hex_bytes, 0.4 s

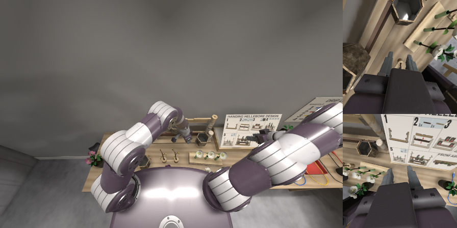R 508 657 331, -16 87 47, 95 0 32, 40. L 115 769 369, 24 97 5, 40 -6 -91, 38. Base. Head 0 52. Camera 1811, 0 79 62, 100 0 0

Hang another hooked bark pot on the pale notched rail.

80080180180080080092254A6C973486B6B74AA993800800800800800
